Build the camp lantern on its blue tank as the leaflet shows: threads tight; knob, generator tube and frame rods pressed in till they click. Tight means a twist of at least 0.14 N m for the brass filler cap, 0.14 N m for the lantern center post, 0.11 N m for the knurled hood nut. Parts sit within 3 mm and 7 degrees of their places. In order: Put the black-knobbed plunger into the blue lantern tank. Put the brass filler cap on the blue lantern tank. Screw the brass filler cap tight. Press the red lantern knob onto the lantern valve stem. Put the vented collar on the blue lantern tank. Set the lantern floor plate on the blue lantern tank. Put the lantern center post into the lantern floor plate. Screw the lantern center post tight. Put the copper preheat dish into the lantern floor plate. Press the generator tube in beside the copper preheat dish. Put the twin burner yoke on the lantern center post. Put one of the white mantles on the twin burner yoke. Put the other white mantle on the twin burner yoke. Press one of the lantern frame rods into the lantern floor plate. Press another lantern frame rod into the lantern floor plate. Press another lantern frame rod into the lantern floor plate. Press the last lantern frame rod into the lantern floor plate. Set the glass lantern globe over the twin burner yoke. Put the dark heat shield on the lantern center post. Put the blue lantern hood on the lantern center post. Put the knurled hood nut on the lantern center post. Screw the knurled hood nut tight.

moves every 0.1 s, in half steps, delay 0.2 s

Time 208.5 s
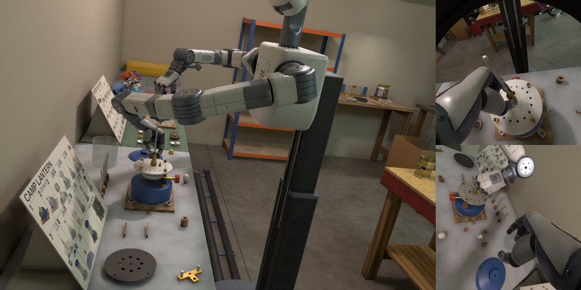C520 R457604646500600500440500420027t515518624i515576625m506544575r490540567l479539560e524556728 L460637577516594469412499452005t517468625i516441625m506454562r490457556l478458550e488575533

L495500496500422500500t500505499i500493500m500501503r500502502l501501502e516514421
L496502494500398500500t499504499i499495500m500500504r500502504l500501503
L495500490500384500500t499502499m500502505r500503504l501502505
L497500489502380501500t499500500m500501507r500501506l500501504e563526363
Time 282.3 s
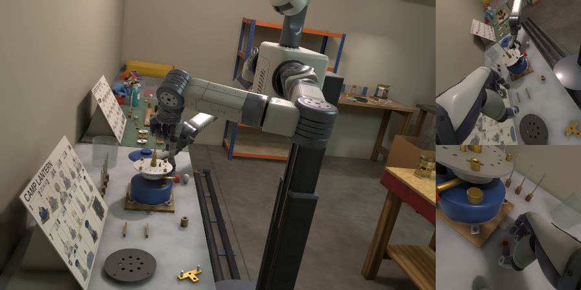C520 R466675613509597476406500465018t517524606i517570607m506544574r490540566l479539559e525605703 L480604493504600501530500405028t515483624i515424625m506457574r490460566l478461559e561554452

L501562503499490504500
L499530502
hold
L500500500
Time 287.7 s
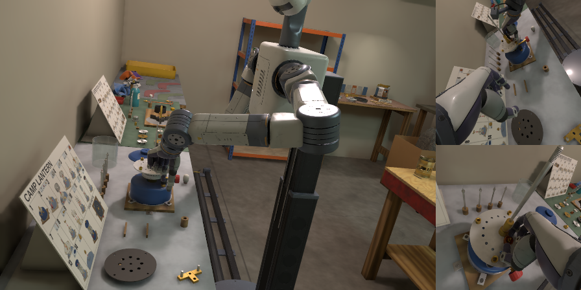C520 R465648577481596482425498567008t518531607i518562608m506545565r490541558l479541552e524627643 L480621493500600500539500408028t515483624i515424625m506457574r490460566l478461559e563556452

Rt499500500i500499500
Rt500498500i500502500
Rt500495500i499505500
Rt499493500i499507499m500499502r500500502l500500502
Rt499493500m500499505l500499504
Rt499494501m500499507r500499506
Rm500500506l500500503
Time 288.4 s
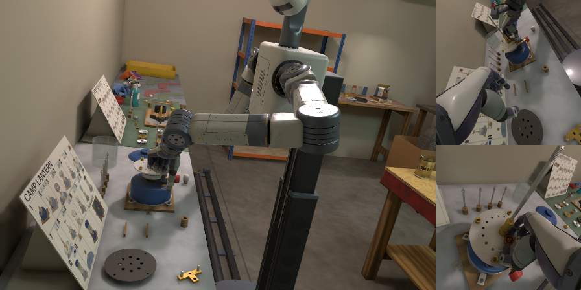C520 R465648577481597482425498567017t517525606i517569608m506544567r490541559l478541554e524627643 L480621493500600500539500408028t515483624i515424625m506457574r490460566l478461559e563556452

Rm500500504r500499505l500500502
Ri500499500m500500503r500500502l500500502
Rr500500502
Rt499500500
Rl501500501
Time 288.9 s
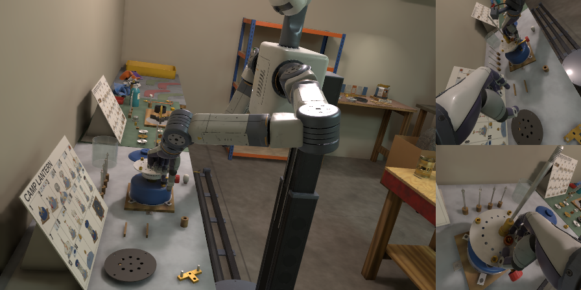C520 R465648577481597482425498567019t517522606i517569608m506543574r490540566l478540558e524627643 L480621493500600500539500408028t515483624i515424625m506457574r490460566l478461559e563556452

R502490501
R506470506t499501501l501499501
R506454506t500502500
R506454506t501502500e484494497
R503466503
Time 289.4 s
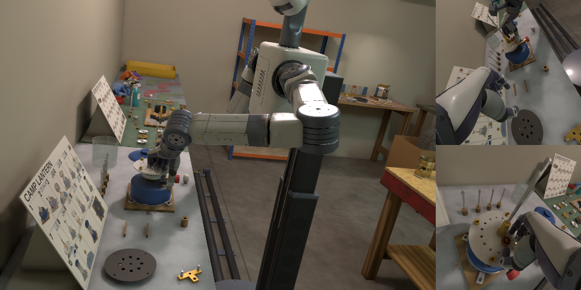C520 R466643578481597482425498567018t516523607i517569608m506543574r490540566l479539559e524627642 L480621493500600500539500408028t515483624i515424625m506457574r490460566l478461559e563556452

hold
R500496500
hold
hold
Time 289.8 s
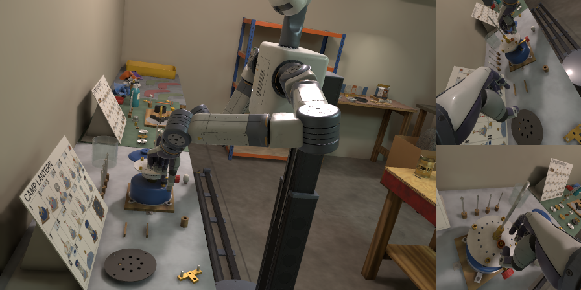C520 R467639579481597482425498567017t517524606i517569608m506543574r490540566l479539559e522626642 L480621493500600500539500408028t515483624i515424625m506457574r490460566l478461559e563556452

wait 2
Rt500498504i499504506
Rt501489513i498515515
Rt502476517i498528516
Rt501469512i499531509
Rt500474504
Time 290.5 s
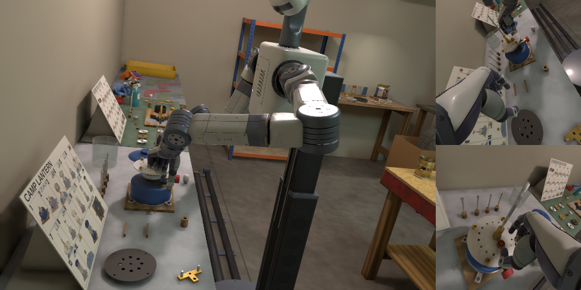C520 R467639579481597482425498567036t518513619i515585623m506543574r490540566l479539559e522626642 L480621493500600500539500408028t515483624i515424625m506457574r490460566l478461559e563556452

Rt497486500
Rt497495499
hold
hold
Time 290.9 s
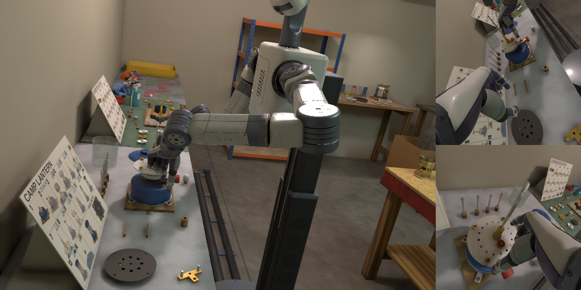C520 R467639579481597482425498567071t516488623i515605624m506543574r490540566l479539559e522626642 L480621493500600500539500408028t515483624i515424625m506457574r490460566l478461559e563556452

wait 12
R506500527497500501500t499510501i500484502
R513500557495502503500t499512501i500482502
R521502596494502504500t499513501i500485501
R523504620491504508500t500512500i500489500
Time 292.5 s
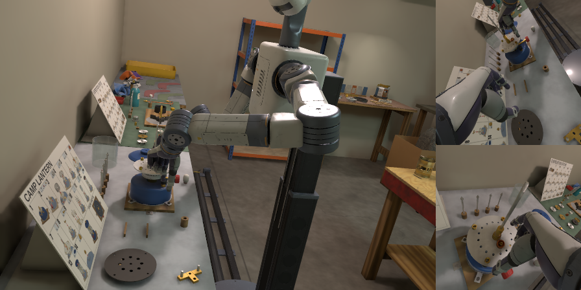C520 R467639582481596481425498567062t515493624i515596625m506543574r490540566l479539559e524627647 L479621493500600500539500408028t515483624i515424625m506457574r490460566l478461559e563556452

R514514633489504509500t500512500i500489500e581498629
R500526633489504509500t500512500i500489500e582484633
R478542628490504509500t500511500i500489500e566466632
R457554614490504509500t500510500i500487500e541456617
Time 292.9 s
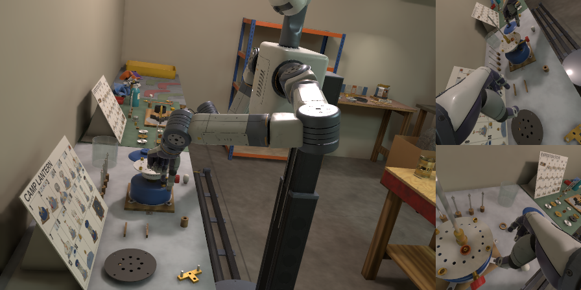C520 R471640606475594475427500569038t515509624i515580626m506543574r490540566l479539559e539627673 L480621493500600500539500408028t515483624i515424625m506457574r490460566l478461559e563556452

R437568601490504509500t500509500i500494500e525456590
R425576587490504509500t500509500i500494500e510464565
R421576577491504508500t501500500i500496500e499474542
R428574569491504508500t501503499i501491498m500500498r500500499l500500499e494484525
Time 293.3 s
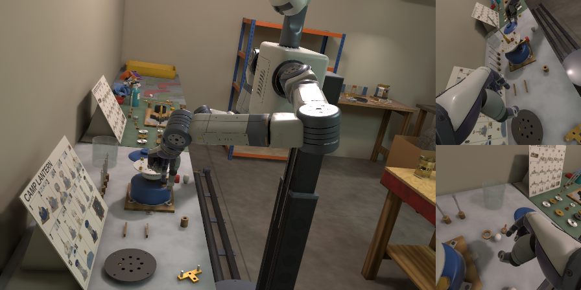C520 R461652629469590469429500570020t515521625i515569626m506543574r490540566l479539559e545618693 L480621493500600500539500408028t515483624i515424625m506457574r490460566l478461559e563556452

R448564542t500504500i500499500m500501500r500501500l500500501
R468554519497502503500i500501500r500500501l500500501
R487530502t500504500m500500501r500500501l500500501
Ri500497499r500500499l500500499
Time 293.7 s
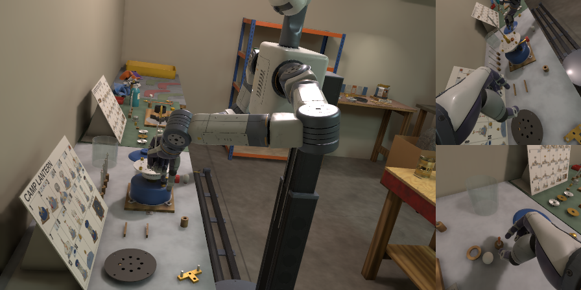C520 R448667640465587465430500571014t515525624i515563625m506544573r490540566l479539559e543617695 L480621493500600500539500408028t515483624i515424625m506457574r490460566l478461559e563556452

Ri499500500r500500499l500500499
Ri500501500
R499502497
R492514493
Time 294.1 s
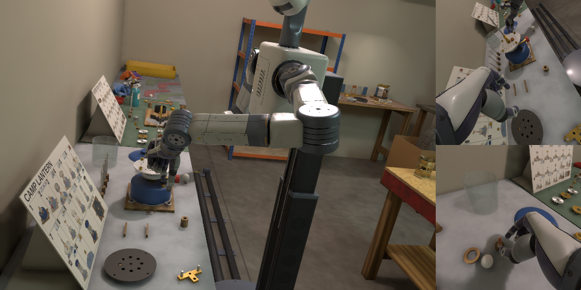C520 R447669641464586465430500572011t515528624i515565625m506543574r490540566l478539559e543617695 L480621493500600500539500408028t515483624i515424625m506457574r490460566l478461559e563556452

R487526489
R485530487
R489528488
R494516494
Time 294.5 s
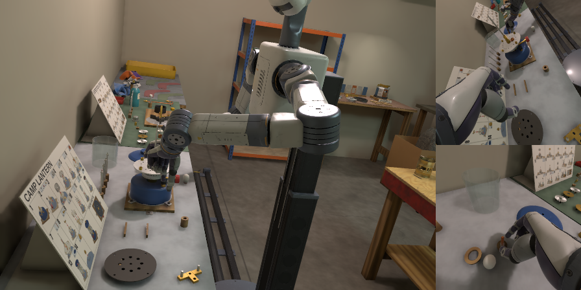C520 R444673639464586465430500572011t515528624i515565625m506543574r490540566l478539559e542619691 L480621493500600500539500408028t515483624i515424625m506457574r490460566l478461559e563556452

hold
hold
hold
Rt500504500i500496500
hold
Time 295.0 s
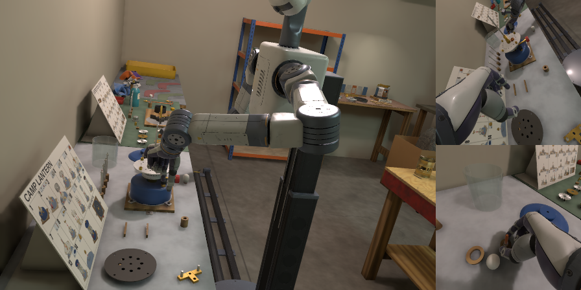C520 R444675638464586465430500572011t515528624i515565625m506543574r490540566l478539559e542620690 L480621493500600500539500408028t515483624i515424625m506457574r490460566l478461559e563556452

Ri500495500
Rt499504500i500495500
Ri500495500
Rt500503500i501495500
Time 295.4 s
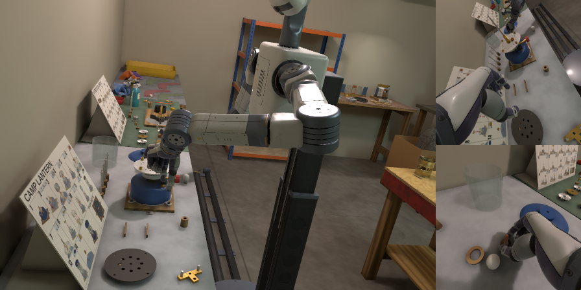C520 R444675638464586465430500572005t515532624i516560626m506543574r490540566l478539559e542620690 L480621493500600500539500408028t515483624i515424625m506457574r490460566l478461559e563556452

Rt500504500i501495500
Rt500504500i501495500
Rt500504500
Rt500502499i500496498
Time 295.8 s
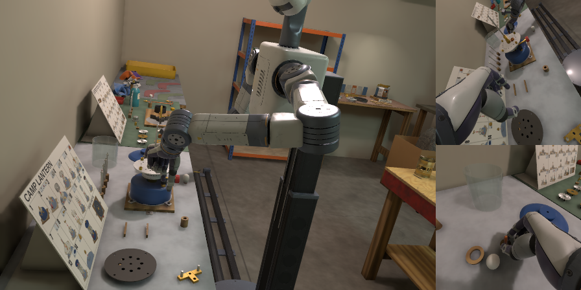C520 R444675638464586465430500572000t515536624i516555626m506543574r490540566l478539559e542620690 L480621493500600500539500408028t515483624i515424625m506457574r490460566l478461559e563556452

Rt501506497i501492496m500500497r500500498l501500498
Rt501508497i501491496r500500497
R501488498t501509497m500500497l501501497
R501464498i501492498m500500497r500500497e494490513
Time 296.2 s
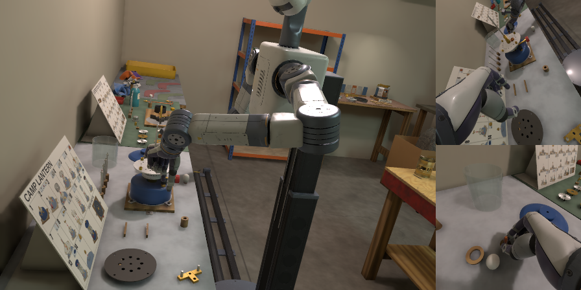C520 R444675638464586465430500572000t515536624i516554625m506544572r490540564l479539558e542620690 L480621493500600500539500408028t515483624i515424625m506457574r490460566l478461559e563556452

R504438487m500500497r500500497l501500498e490490511
R512418464500502500500t501508498m500500497l500500498e489500496
R522410440500504500500m500500497r500500497l500500498e487514475
R529408421500504500500e484524453
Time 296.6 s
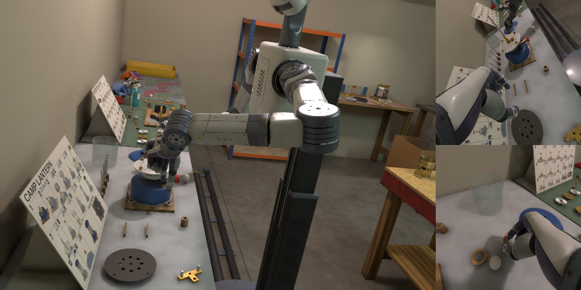C520 R445664635464586465431500572000t515537624i516554626m507544568r490540561l479540555e540619691 L480621493500600500539500408028t515483624i515424625m506457574r490460566l478461559e563556452

R532410412500504500500m500500497r500501497l500501498e479528436
R533410408500504500500e474528422
R534414406500506500500e467526411
R534420404m500501498r500501499l500501498
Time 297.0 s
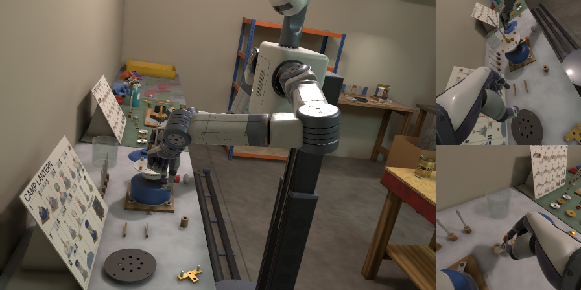C520 R451645618462586466433500574000t515537624i516554626m507544565r490541558l479541553e536624679 L480621493500600500539500408028t515483624i515424625m506457574r490460566l478461559e563556452

R537432396500504500500
R541454389500506500500e475514386
R544474382r499501499e483508387
R542492387502504501500e494502397
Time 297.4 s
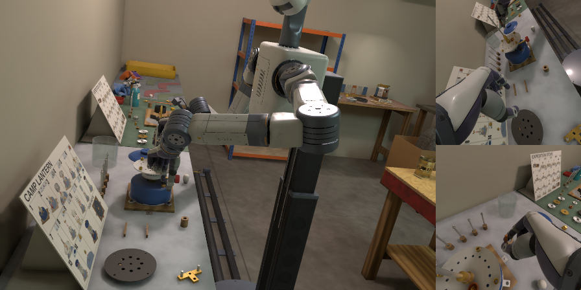C520 R459631597461586467436500577000t515537624i516554626m507545563r490542557l478542551e530628657 L480621493500600500539500408028t515483624i515424625m506457574r490460566l478461559e563556452

R534512412e505500423
R519530449500502500500e512502464
R508532482e513502494
R501520498
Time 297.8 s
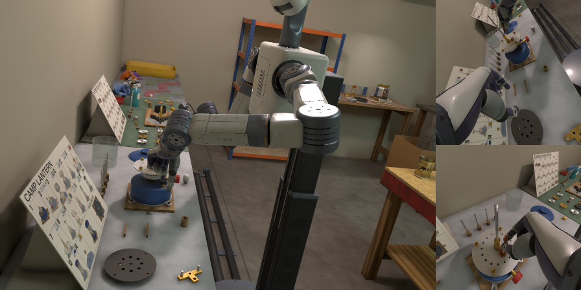C520 R466633578460586469438499578000t515537624i516554626m507545563r490542556l478542551e530629641 L480621493500600500539500408028t515483624i515424625m506457574r490460566l478461559e563556452

R499506502
hold
hold
hold
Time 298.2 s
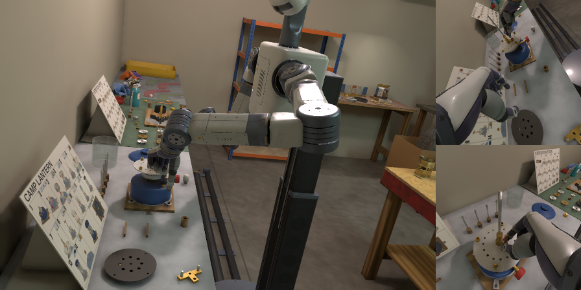C520 R466635578460586469438500578000t515537624i516554626m507545563r490542556l478542551e531629642 L480621493500600500539500408028t515483624i515424625m506457574r490460566l478461559e563556452

R499502502497500501500
R501506503495500503500
R501510503
R500512500
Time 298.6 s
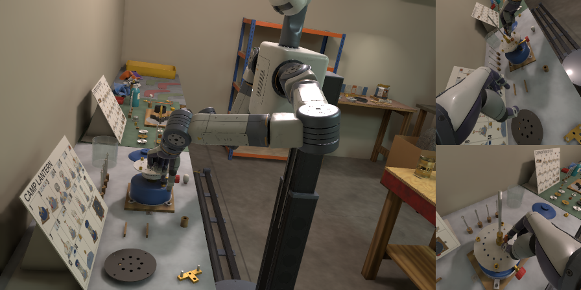C520 R466636578459585468438500578000t515537624i516554626m507545563r490542556l478542551e532629643 L480621493500600500539500408028t515483624i515424625m506457574r490460566l478461559e563556452

R500514500
R500512500
R500508500
hold
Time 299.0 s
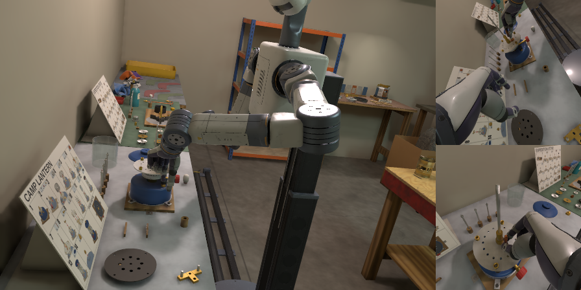C520 R466638578459585467438501578000t515537624i516554626m507545563r490542556l478542551e533629644 L480621493500600500539500408028t515483624i515424625m506457574r490460566l478461559e563556452

hold
R500488500
R500476500
hold
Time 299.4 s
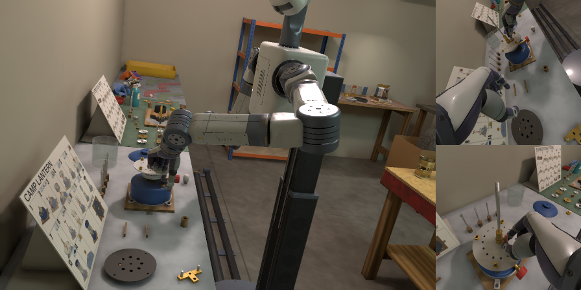C520 R466638578459585467438501578000t515537624i516554626m507545563r490542556l478542551e533629644 L480621493500600500539500408028t515483624i515424625m506457574r490460566l478461559e563556452

R500492500
R500498500
hold
R500502500
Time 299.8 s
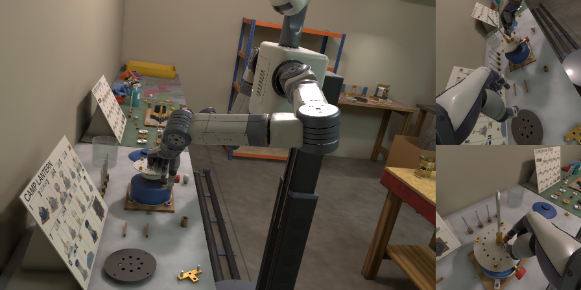C520 R466635578459585467438501578000t515537624i516554626m507545563r490542556l478542551e532629643 L480621493500600500539500408028t515483624i515424625m506457574r490460566l478461559e563556452

R500508500
R500514500
R500516500
R500514500
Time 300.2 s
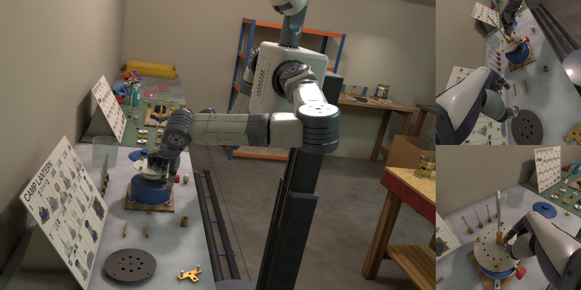C520 R466637578459585467438501579000t515537624i516554626m507545563r490542556l478542551e533629643 L480621493500600500539500408028t515483624i515424625m506457574r490460566l478461559e563556452

hold
hold
hold
hold
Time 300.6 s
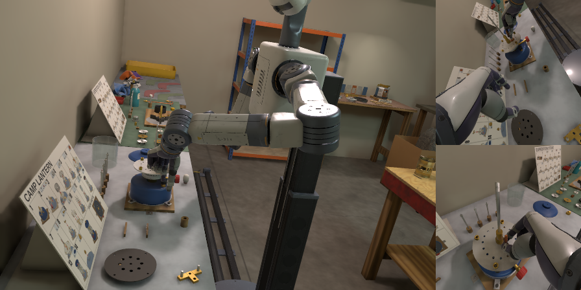C520 R466638578459585467438501578000t515537624i516554626m507545563r490542556l478542551e534630644 L480621493500600500539500408028t515483624i515424625m506457574r490460566l478461559e563556452

R498508499t502509497i502490496r500501500
R500514500t502514495i503485494
R500520500t502515495e499500510
R500524500i502485494
Rt500514495
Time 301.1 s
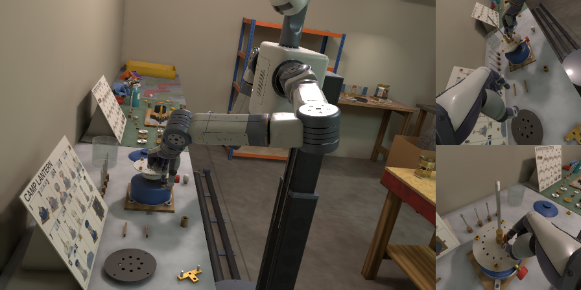C520 R466639578459585467438501579000t516537624i517553626m507545563r490543556l478542551e534629644 L480621493500600500539500408028t515483624i515424625m506457574r490460566l478461559e563556452

hold
R500510500
R500502500
R501494498
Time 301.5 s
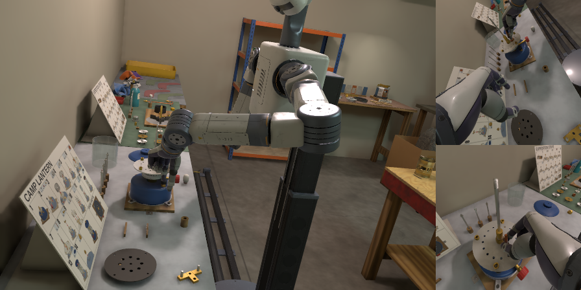C520 R466640578458584466438500579000t517537624i516553625m507545563r490543556l478542551e533629645 L480621493500600500539500408028t515483624i515424625m506457574r490460566l478461559e563556452

R500488500
R500488500t501512496i502487495
Rt503514495i503485494
hold
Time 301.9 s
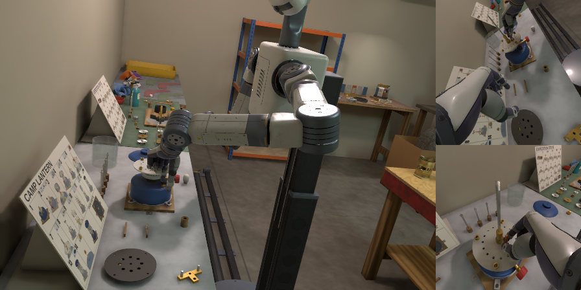C520 R466639578460585467438501578000t515537624i516553625m507545563r490543556l478542551e533629644 L479621493500600500539500408028t515483624i515424625m506457574r490460566l478461559e563556452

Rt504516495i503484494
Rt503512496i501489495
Rt501504499i500497499
Rt500499500i499503500
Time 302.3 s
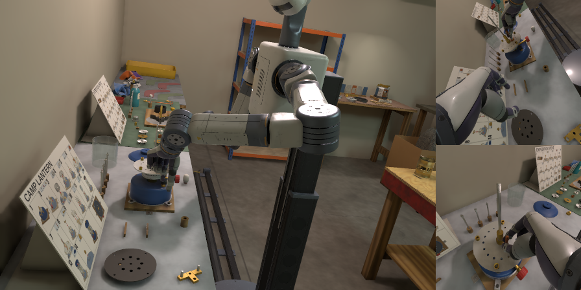C520 R465638578459585467438501578000t514537624i518551625m507545563r490543556l478542551e533629644 L479621493500600500539500408028t515483624i515424625m506457574r490460566l478461559e563556452

Rt500496500i499504500
Rt500495500i499506500
Rt501492500i498510500m500499505r500498503l500499504
Rt501497500i498508500m500499507r500497504l500499503
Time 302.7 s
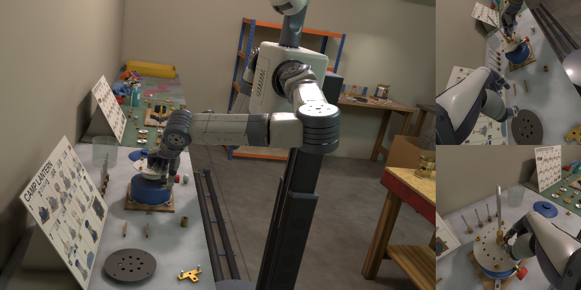C520 R466637578459585467438501579002t514534624i517556625m507545563r490543556l478542551e533629644 L480621493500600500539500408028t515483624i515424625m506457574r490460566l478461559e563556452

Rm500500505r500498507l501498506
Ri499501500m500500503l500500503
Rm500500502r500500504l500500503
Rl500500502
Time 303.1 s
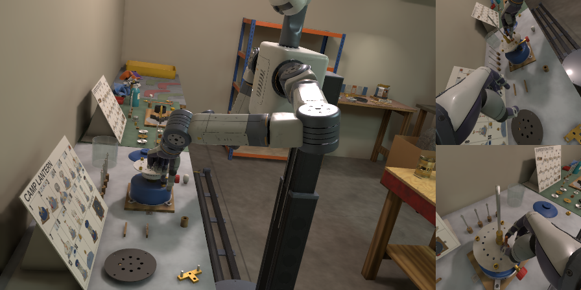C520 R466637578459585467438501578009t515530624i515564625m507544569r490540563l478540556e533629644 L480621493500600500539500408028t515483624i515424625m506457574r490460566l478461559e563556452

Rm500500502r500500502
Rm500500502r500500502
R503498503t500493500i500506500m499500502l501500501 L501502498500502500500t500506500i500494500
R516488516500496500500t500487500i500513500m499500502 L506512494501510498500t500517500i500483500
R527478534503488499500 L515526488502522494500
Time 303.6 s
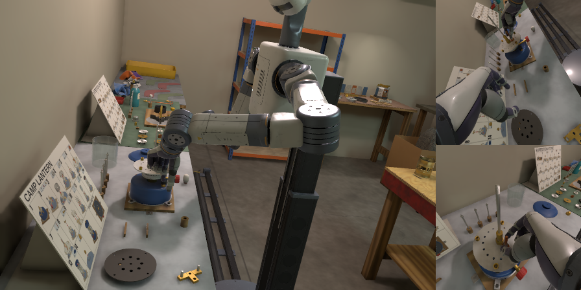C520 R466637578459585467438501578010t515529624i515565625m507543572r490540566l478540558e533629644 L480621493500600500539500408029t515484624i515422625m506457574r490460566l478461559e563556452

R517474550506472494500m500500501l500499501 L523540482503536491500
R501476559510454491500e475488595 L529554476503548486500
R487482559514444490500e462478607 L530560472501554484500
R480484559516440491500e459468609 L533564471499556483500
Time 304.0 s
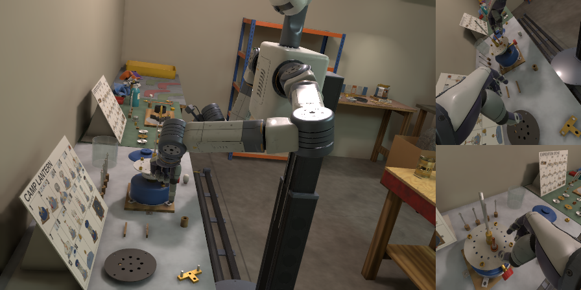C520 R470633587469588463424500565027t515518624i515577625m506543574r490540566l479539559e532629657 L484629489506600501516500401053t515499624i515407625m506457574r490460566l478461559e558560453

R481484557516438491500e462460607 L535564472497558482500
R483484556517438493500e463450606 L537564472497558482500
R484484554516440495500e466442602 L537564472495558484500
R484484554518442497500 L535564472492558485500
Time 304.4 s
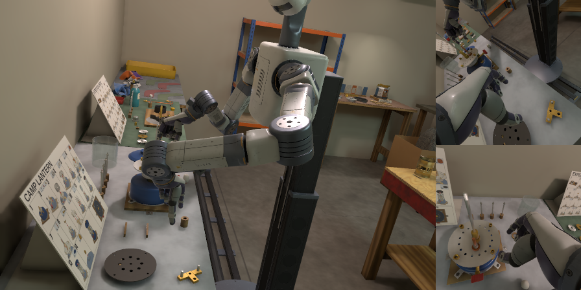C520 R467630599490593466404500527028t515517624i515577625m506543574r490540566l478539560e524621679 L492642483518598496475500403053t515500624i515407625m506457574r490460566l478461559e549568456

R483484556517440499500 L537564472491558484500e457526521
R484484554516440501500 L536562474490556486500e464522520
R484484554518440504500 L536562474487554487500
R487486552518440504500 L533562477489550490500
